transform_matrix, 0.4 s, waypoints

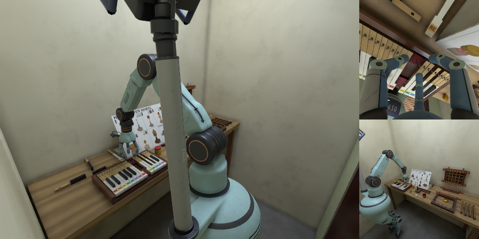R 475 33 83, -3 3 -100, 3 -100 -3, 49, tips 0 -33 146, 28 16 146, -28 17 146. Base. Camera -316 488 649, 61 -70 -37, -75 -66 1
matrix: 0.999 0.031 -0.032 0.475 0.032 -0.999 0.033 0.033 -0.031 -0.034 -0.999 0.083; gripper: 0.049; thumb: 0.000 -0.033 0.146; index: 0.028 0.016 0.146; middle: -0.028 0.017 0.146
base: 0.000 0.000 0.000

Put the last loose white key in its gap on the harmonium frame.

matrix: 0.998 0.051 -0.025 0.566 0.050 -0.998 -0.039 0.093 -0.027 0.038 -0.999 0.073
